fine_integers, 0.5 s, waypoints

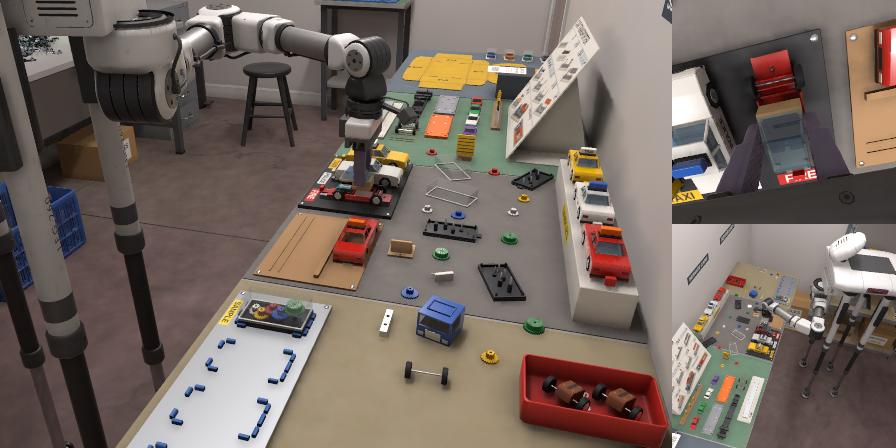R 597 142 863, -1 0 -100, -25 -97 0, 36. Base. Camera 555 -916 1322, -1 88 -47, 100 1 1
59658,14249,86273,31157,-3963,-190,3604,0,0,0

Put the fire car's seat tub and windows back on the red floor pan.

59706,14182,85562,31290,-3977,-187,3177,-7,40,3
